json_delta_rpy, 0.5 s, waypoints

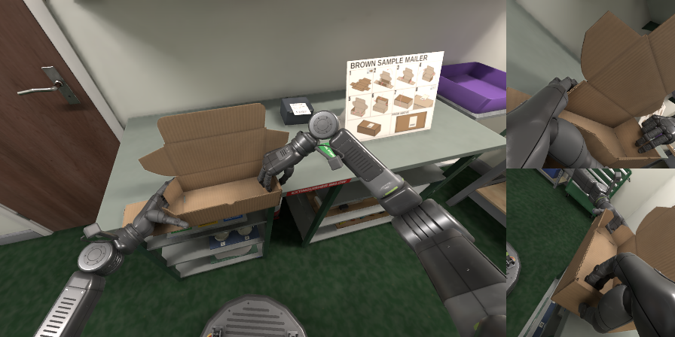R 443 -35 894, -2 10 -99, -32 94 10, 14, tips 16 31 123, 24 60 126, 7 60 124, -10 42 58, -21 41 53. L 373 211 894, 30 -95 -3, -96 -30 -2, 96, tips 19 27 117, 19 -132 106, 4 -131 108, -13 -131 105, -30 -125 84. Base. Head 3 45. Camera 96 5 1359, 66 4 -75, 6 -100 0

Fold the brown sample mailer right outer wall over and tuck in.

{"right": {"position": {"x": 2.3, "y": -3.8, "z": 2.3}, "rotation": {"roll": 7.7, "pitch": 3.0, "yaw": -0.1}, "grip": 0.00, "thumb": {"thumb_x": 2.1, "thumb_y": 26.3, "thumb_z": -10.9}, "index": {"index_x": -4.2, "index_y": -17.8, "index_z": -7.7}, "middle": {"middle_x": -2.0, "middle_y": -15.0, "middle_z": -6.7}, "ring": {"ring_x": -1.0, "ring_y": 0.0, "ring_z": -1.0}, "little": {"little_x": -0.3, "little_y": 1.0, "little_z": -1.6}}, "left": {"position": {"x": 0.3, "y": 0.7, "z": -7.2}, "rotation": {"roll": -2.2, "pitch": 0.7, "yaw": 0.3}, "thumb": {"thumb_x": -1.9, "thumb_y": -1.4, "thumb_z": 0.7}, "index": {"index_x": 1.1, "index_y": 4.9, "index_z": 3.5}, "middle": {"middle_x": 0.1, "middle_y": 0.0, "middle_z": -0.1}, "ring": {"ring_x": -0.2, "ring_y": -0.2, "ring_z": -0.4}, "little": {"little_x": -0.8, "little_y": -1.3, "little_z": -1.2}}}
